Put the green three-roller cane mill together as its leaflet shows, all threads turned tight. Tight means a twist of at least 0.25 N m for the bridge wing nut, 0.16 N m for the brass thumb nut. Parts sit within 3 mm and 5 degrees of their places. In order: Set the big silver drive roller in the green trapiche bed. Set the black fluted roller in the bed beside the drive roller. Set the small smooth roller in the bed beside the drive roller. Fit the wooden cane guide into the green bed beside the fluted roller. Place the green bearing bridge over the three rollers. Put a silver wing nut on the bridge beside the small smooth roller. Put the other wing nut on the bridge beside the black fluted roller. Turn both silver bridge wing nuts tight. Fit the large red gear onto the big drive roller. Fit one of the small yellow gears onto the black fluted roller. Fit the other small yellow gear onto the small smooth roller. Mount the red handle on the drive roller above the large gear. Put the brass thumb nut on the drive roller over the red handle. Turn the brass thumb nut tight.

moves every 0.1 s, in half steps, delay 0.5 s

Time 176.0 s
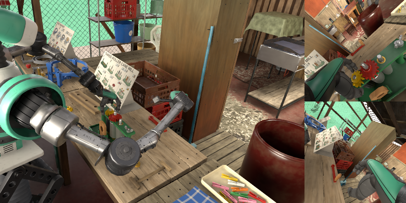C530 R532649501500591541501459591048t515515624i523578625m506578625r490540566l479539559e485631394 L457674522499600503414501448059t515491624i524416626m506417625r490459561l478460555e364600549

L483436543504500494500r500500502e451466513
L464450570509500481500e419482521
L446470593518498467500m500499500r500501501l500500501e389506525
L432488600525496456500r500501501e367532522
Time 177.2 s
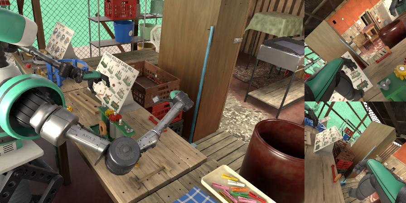C530 R532649501500591541501459591048t515515624i523578625m506578625r490540566l479539559e484630394 L437658555536589528425546452066t515494624i524413626m506413625r490460566l478461560e322603555

L410552543464494534500
L410556537460496532500
L409560527466498526500
L411568517479498515500
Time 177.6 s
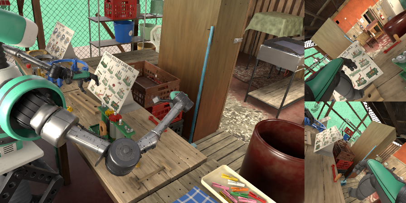C530 R532649501500591541501459591048t515515624i523578625m506578625r490540566l479539559e485631394 L419667570526592528423537448066t515494624i524413626m506413625r490460566l478461560e306604550

L418574509490500507500
L430576502
L452568501500500502500
L478554499
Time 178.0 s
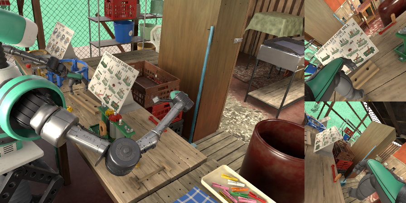C530 R532649501500591541501459591048t515515624i523578625m506578625r490540566l479539559e485631394 L400678577503600504420505440066t515494624i524413626m506413625r490460566l478461560e298603546

L496534500
hold
L500502498
hold
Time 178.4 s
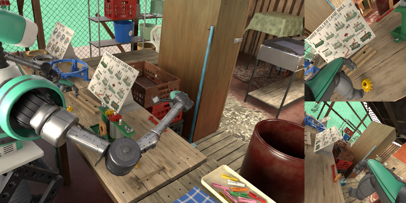C530 R532649501501591541501459591048t515515624i523578625m506578625r490540566l479539559e485631394 L385694578500600500420500440066t515494624i524413626m506413625r490460566l478461560e292607542

hold
hold
hold
hold
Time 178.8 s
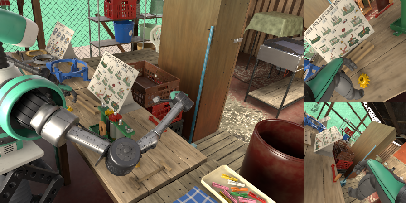C530 R532649501500591541501459591048t515515624i523578625m506578625r490540566l479539559e485631394 L385698578500600500420500440066t515494624i524413626m506413625r490460566l478461560e293608543

L500504500500510500500
L500510500500520500500
L500518500500532500500e502508500
L500524498500540500500e504512502
L498532498500538500500
L500534502502530498500
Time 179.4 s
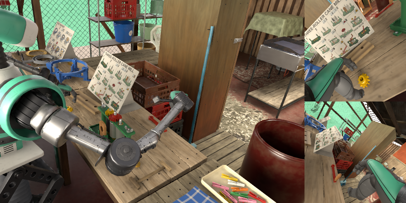C530 R532649501500591541501459591048t515515624i523578625m506578625r490540566l479539559e485631394 L385698578500600500420500440066t515494624i524413626m506413625r490460566l478461560e293608543

L500534502502516498500
L500528500
L498518498
hold
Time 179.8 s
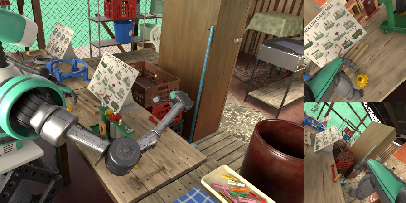C530 R532649501501591541501459591048t515515624i523578625m506578625r490540566l479539559e485631394 L385702578499600500408499461066t515494624i524413626m506413625r490460566l478461560e295609544

hold
hold
hold
Lt500495500i500503500m500505500
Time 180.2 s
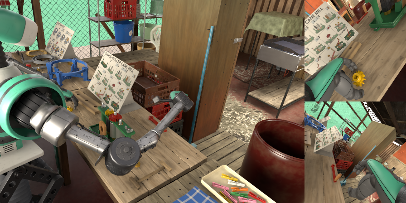C530 R532649501500591541501459591048t515515624i523578625m506578625r490540566l479539559e485631394 L385709578500600500404500471066t515494624i524413626m506413625r490460566l478461560e298611546

hold
Lt500495500m500505500
Lt500495500i500503500m500505500
Lt500496500i500504500m500505500
Lt500496500m500505500
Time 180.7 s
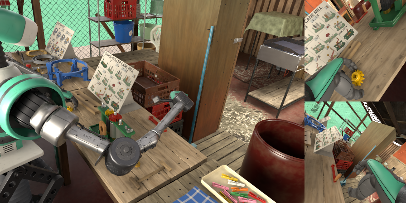C530 R532649501500591541501459591048t515515624i523578625m506578625r490540566l479539559e485631394 L384709578500600500404500470065t515493624i524413626m506413625r490460566l478461560e298611546

Lt500496500i500504500m500501500
Lt500496500i500505500m500499500
Lt500496500i500505500
Lt500501500i500506500
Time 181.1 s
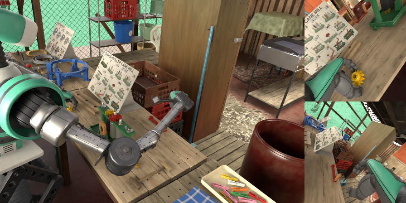C530 R532649501500591541501459591048t515515624i523578625m506578625r490540566l479539559e485631394 L384709578500600500404500470053t515487624i524417626m506420625r490460566l478461560e298611546

Lt500498500i499502500m500502500
Lt500492499i499504499m500505499r500500498l500499499
Lt501485497i499506498m500508498r500500497l501500497
Lt501483497i499508498m500508498l501499497
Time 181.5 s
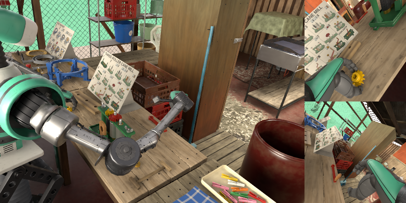C530 R532649501500591541501459591048t515515624i523578625m506578625r490540566l479539559e485631394 L384709578500600500404500470047t515483624i524422626m506420625r490460566l478461560e298611546

L502488500t501483497i499509498m500509498r500500497
L502468498r500500497l501500498
L509444489500498500500l500500498
L525426476498496500500i500509499r500500497l500500498
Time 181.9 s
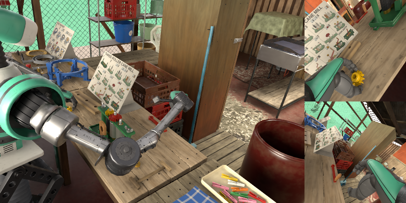C530 R532649501500591541501459591048t515515624i523578625m506578625r490540566l479539559e485631394 L384709578500600500404500470043t515482624i523425625m506423625r490460564l479461558e298611546

L542418461498494498500
L555420449500492498500r500499497l500499498
L565426440500490500500t501484497i500509499m499508499l500499498
L568432438498490500500
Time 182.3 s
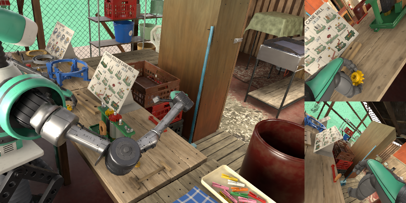C530 R532649501500591541501459591048t515515624i523578625m506578625r490540566l479539559e485631394 L385704577500600500405500470041t515481624i523426625m507424625r490460561l479461555e295610544

L572436438498490500500m499508498r499499498l500499498
L572438436498490500500e548482529
L574442433498490498500e558480531
L576446433498492498500i500508498r500498499e570480532
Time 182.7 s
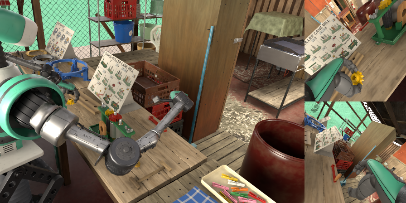C530 R532649501500591541501459591048t515515624i523578625m506578625r490540566l479539559e485631394 L395688567501600500407501464037t515479624i523428625m507425625r491459558l479460553e294608544

L578448433500492500500
L578452433500492500500
L580452433500492500500
L580454431498494500500e601478518
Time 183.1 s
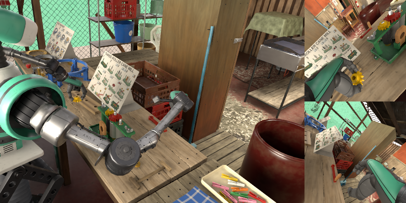C530 R532649501500591541501459591048t515515624i523578625m506578625r490540566l479539559e485631394 L411674552502600499410501457037t515479624i523428626m507426625r490459556l478459551e304605549

L580456431498494500500e607472510
L582460431500494500500e610474501
L584462431500494500500e616480491
L584470429500494500500e613484483
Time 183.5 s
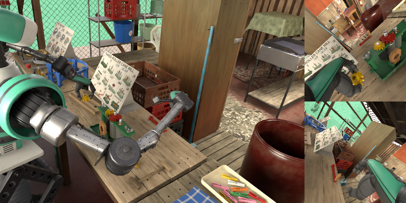C530 R532649501501591541501459591048t515515624i523578625m506578625r490540566l479539559e485631394 L427664538501600500412501452037t515479624i523428625m507426625r490457556l478458551e322601554

L586472431500494500500e613484473
L588478431500496500500e608488465
L588488431500496500500e608494455
L588502431500496500500
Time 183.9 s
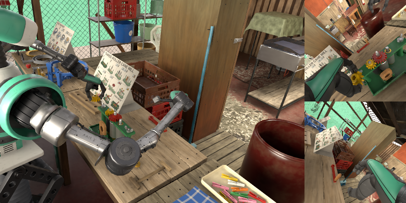C530 R532649501501591541501459591048t515515624i523578625m506578625r490540566l479539559e485631394 L442657525501600499414501448037t515479624i523428625m507426625r490457556l478458551e345596554

L575524441
L554546459500498500500
L531554478
L512548493
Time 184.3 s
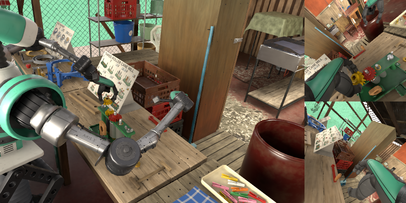C530 R532649501501591541501459591048t515515624i523578625m506578625r490540566l479539559e485631394 L460653511501600500416500445037t515479624i523428625m507426625r490457556l478458551e368594547

L500530502
hold
L498502500
hold
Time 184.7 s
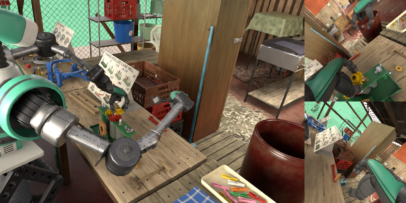C530 R532649501500591541501459591048t515515624i523578625m506578625r490540566l479539559e485631394 L471661500500600500417500444037t515479624i523428625m507426625r490457556l478458551e382599538

hold
hold
hold
hold
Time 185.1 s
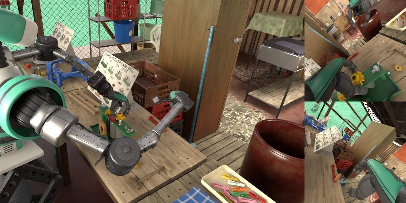C530 R532649501500591541501459591048t515515624i523578625m506578625r490540566l479539559e485631394 L472665501500600500417500444037t515479624i523428625m507426625r490457556l478458551e382601538

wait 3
L504506504502498502500
L508512504504496504500e517496485
L508514502504498504500t502483496i500507499
L504508500502502502500
L500508500500506500500
L498504502500506500500
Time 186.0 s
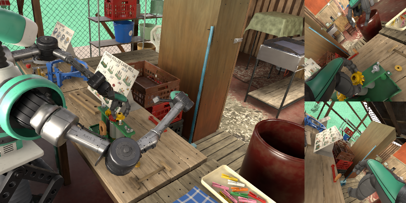C530 R532649501500591541501459591048t515515624i523578625m506578625r490540566l479539559e485631394 L472665501500600500418500443037t515479624i523428625m507426625r490457556l478458551e382601537

L498504502500494500500
L498506500500484500500
L500506500502490500500
L500504500502504500500
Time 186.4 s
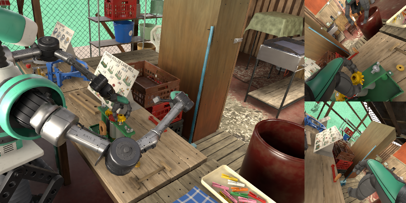C530 R532649501500591541501459591048t515515624i523578625m506578625r490540566l479539559e485631394 L473668501498600502417500444037t516479624i523428625m507426625r490457556l478458551e384601536

L500500500
hold
hold
hold
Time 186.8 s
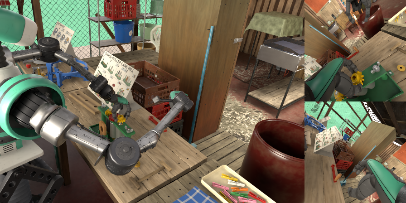C530 R532649501500591541501459591048t515515624i523578625m506578625r490540566l479539559e485631394 L473669501498600502420500440037t516479624i524428626m507426625r490457556l478458551e385602535

hold
L500500500502506500500t499484496m498507498
L498502500504508502500
L498506500502502502500
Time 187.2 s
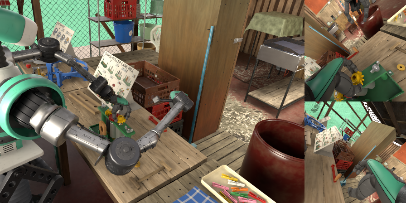C530 R532649501500591541501459591048t515515624i523578625m506578625r490540566l479539559e485631394 L473669501498600503419500442037t516479624i524428626m507426625r490457556l478458551e385602535

L500508500500494502500
L500506502500490500500
L498504502500490500500
L498504500500496500500
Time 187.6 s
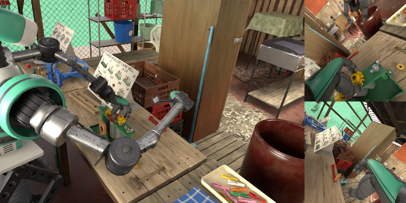C530 R532649501500591541501459591048t515515624i523578625m506578625r490540566l479539559e485631394 L473669501498600504417501445037t516479624i523428626m506426625r490457556l478458551e384602536

L498506500500504500500
L498508500500506500500
L498508500500504500500
L500508500
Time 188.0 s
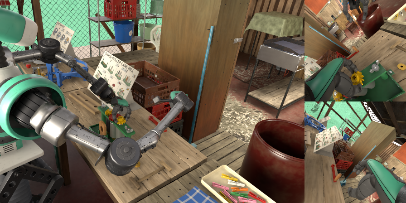C530 R532649501500591541501459591048t515515624i523578625m506578625r490540566l479539559e485631394 L473671501497600504420500440037t516479624i523428626m506426625r490457556l478458551e386603535

L500506500
hold
hold
hold
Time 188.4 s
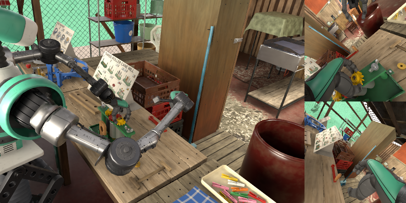C530 R532649501500591541501459591048t515515624i523578625m506578625r490540566l479539559e485631394 L473673501497600504418500442037t516479624i523428626m506426625r490457556l478458551e385604535

L498500502t499492498i500504499m500503499
Lt501500500i500501500m500501500
Lt500501500i500499500m500499500
Lt500501500i500498500m500498500
Lt499502500i500497500m499497500
Lt499502500i500497500m499497500
Lt499509500i500491500m500491500r500502504l500500502
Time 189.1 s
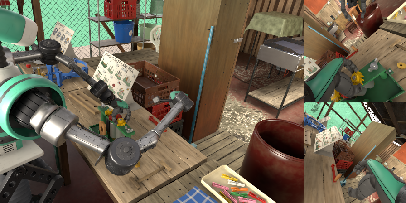C530 R532649501500591541501459591048t515515624i523578625m506578625r490540566l479539559e485631394 L473673501497600504418500442038t516479624i523427625m506426625r490457556l478458551e385604535

Lt498510500r500501504l500501503
Lm501495500r500502507l501502506
Lt499502500m501500500
R500500498504502492500 L500488498t500499500m500502500r500500504l500500503
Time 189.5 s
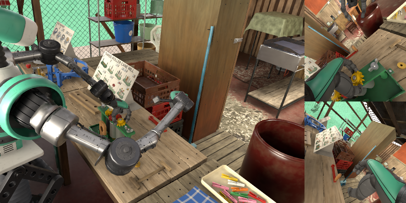C530 R532649501500591541501459591048t515515624i523578625m506578625r490540566l479539559e485631394 L473673501497600504418500442044t516482624i523424626m506422625r490457556l478458551e385604535

R498500498509504479500 L500470498m500501500r500500502l500500502
R496500498512506471500 L498448502t500494500i500505500m500505500r500501503l500501503e494470504
R494500496512506469500 L497428510m500505500e487458509
R494500498509506475500 L490422531502500498500t500495500m500505500e475460518
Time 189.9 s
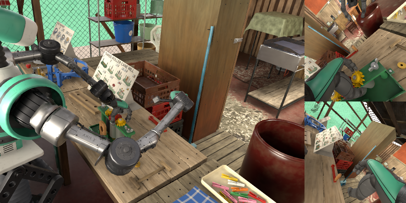C530 R532649501500591541501459591048t515515624i523578625m506578625r490540566l479539559e485631394 L473673502497600504418500442060t515491624i523417626m506415625r490459561l479460555e385604535

L480428559502500496500i500501500m500501500e452464533
L469448582507500484500t501492499i500504499m500503499r500499498l500499498
L460464595518500463500t500499500i500501500m500501500r500499500l500499500
L452480595525502450500t500493500i500504500m500504500r500500499l500500499
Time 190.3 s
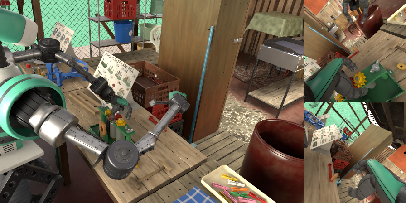C530 R532649501515588546497454589048t515515624i523578625m506578625r490540566l479539559e483631387 L472666502497600504418500442054t515488624i523419626m507418625r490460565l479461559e384599536

L448488595529502448500t500503501i500499501m500500501r500500501l501500501
L448496593529500454500e396526536
L450502593528500460500t500504500i500498500e401528526
L450504593524500470500e405528518
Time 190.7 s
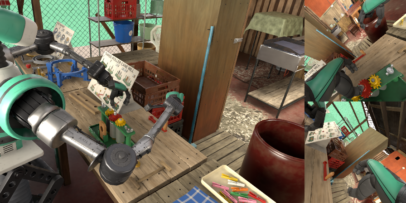C530 R532649501523585548495452588048t515515624i523578625m506578625r490540566l479539559e482630385 L469653515506599508419510442044t515482624i523423625m507422625r490460565l478461559e371594545

L448506593521500479500e410526509
L448506595515500487500e416516503
L448506595510500493500e418508499
L448504595e424502495
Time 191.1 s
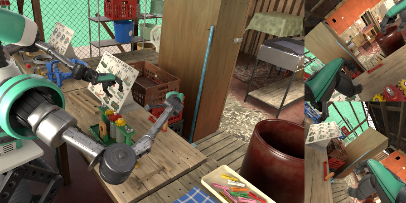C530 R532649501523585548495452588048t515515624i523578625m506578625r490540566l479539559e482630385 L459650538543586527430551450045t515483625i523423626m507423625r490459566l479461560e349599554

L450500595500500502500e429498490
L451498589498500502500e437498488
L455494579e451492489
L464494560498500500500e461498490
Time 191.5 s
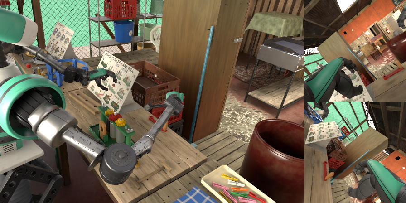C530 R532649501523585548496452588048t515515624i523578625m506578625r490540566l479539559e482631385 L450651558552578536436563456046t515484624i523422626m507423625r490459566l479461560e331602556

L476494541e476502493
R502496500 L487492525
hold
hold
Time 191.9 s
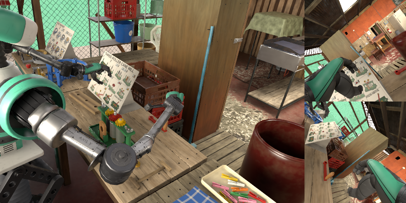C530 R532649501523585548495452588048t515515624i523578625m506578625r490540566l479539559e482630385 L441651575551578536435562456046t515484624i523422626m507423625r490459566l479461560e318601554

L500498500
hold
B502502505
B509508519
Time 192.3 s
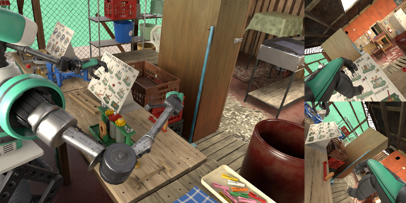C530 R532649501523585548495452588048t515515624i523578625m506578625r490540566l479539559e482630385 L437650583551579535435562456046t515484624i523422626m507423625r490459566l479461560e314602553

B517516537
B522522551
B524525557
B523523553
B517517539
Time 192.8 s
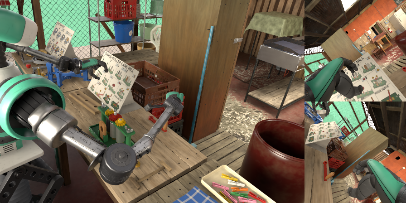C530 R531649503522585548495452587048t515515624i523578625m506578625r490540566l479539559e483630390 L436649583551579536435562455046t515484624i523422626m507423625r490459566l479461560e312602553

R501496490502500500500 B508508520
hold
hold
hold
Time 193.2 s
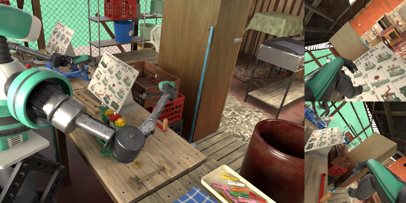C530 R519649539515585550482452586048t515515624i523578625m506578625r490540566l479539559e488630420 L413650605545579542443562446046t515484624i523422626m507423625r490459566l479461560e295602557

hold
hold
hold
hold
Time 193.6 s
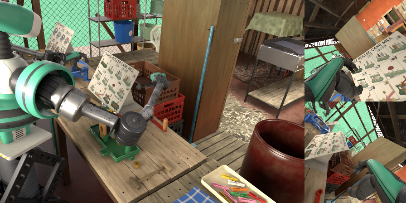C530 R514649549513585552478452585048t515515624i523578625m506578625r490540566l479539559e489630427 L404649610543578545445562444046t515484624i523422626m507423625r490459566l479461560e290602557

hold
hold
hold
R510510499498512506500
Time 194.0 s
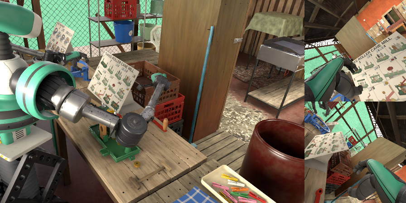C530 R513649551513585551477452585048t515515624i523578625m506578625r490540566l479539559e489630427 L404650611543579545445562443046t515484624i523422626m507423625r490459566l479461560e290602557

R522522495497524514500
R532532492493538524500
R537536490492550531500
R537534490490558531500
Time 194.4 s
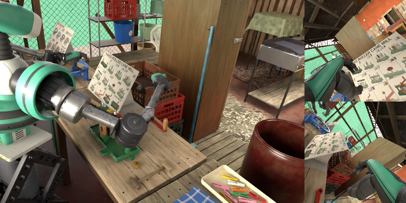C530 R514649550513585552478452585048t515515624i523578625m506578625r490540566l479539559e489630427 L404650611543579545445562443046t515484624i523422626m507423625r490459566l479461560e290602557

R534534492490560531500
R530530492490564529500
R528528492490566527500
R523526491487566525500
